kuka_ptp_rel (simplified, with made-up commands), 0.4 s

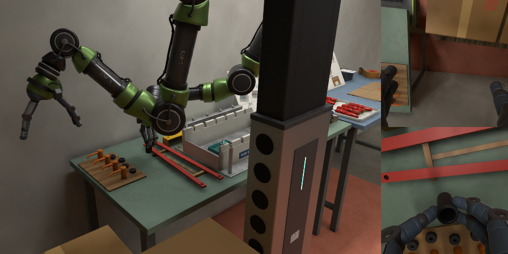R joints -45 18 65 -35 -59 -119, 500 118 78, 0 0 -100, -100 9 0, 17, tips 0 -16 143, 12 19 146, -12 18 146. L joints 55 5 130 -22 -99 -155, 280 573 345, 0 0 -100, 0 100 0, 126, tips 0 75 145, 12 -74 147, -12 -74 147. Torso joints 772. Base. Camera -656 851 719, 71 -59 -39, -64 -76 0

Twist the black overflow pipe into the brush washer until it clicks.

R: PTP_REL {A1 -0.86, A2 -14.71, A3 22.71, A4 -2.61, A5 -16.15, A6 8.89}
R: GRIP(2.0)
L: PTP_REL {A1 -0.04, A2 0.10, A3 -0.25, A4 -0.03, A5 0.07, A6 0.05}
